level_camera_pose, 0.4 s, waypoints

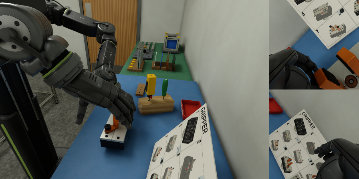R -59 222 247, 0 100 0, 100 0 10, 81, tips 13 -10 103, 18 89 104, 3 90 105, -11 90 102, -24 88 86. L -29 458 552, 0 100 0, -98 0 19, 21, tips 13 -25 104, 20 -58 105, 5 -58 105, -8 -36 47, -18 -34 43. Base. Camera 570, 1 51 86, 100 -3 0
R485556312500600500600500510081t500500500i500500500m500500500r500500500l500500500 L493615388500600500402500519021t500500500i500500500m500500500r500500500l500500500 B500500500

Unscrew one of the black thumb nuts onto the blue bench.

L493615389500600500446500584024t500501500i500497500m500498500r500501501 B500499500
